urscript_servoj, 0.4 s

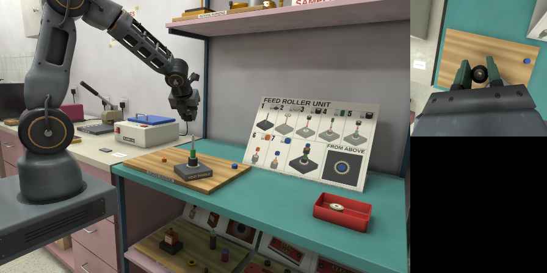R joints 17 7 119 50 32 101, 520 -60 1066, 58 25 -77, 40 -92 1, 31. Torso joints 508. Base. Camera -189 -694 1208, 77 60 -23, 62 -78 2
servoj([0.2965, 0.1154, 2.0800, 0.8756, 0.5640, 1.7629])
rq_move(170)
set_torso([0.508])
set_base([0.000, 0.000, 0.0000])

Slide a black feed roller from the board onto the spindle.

servoj([0.4579, -0.0127, 2.2333, 0.8749, 0.4795, 1.8350])
rq_move(255)
set_base([0.000, 0.000, -0.0002])
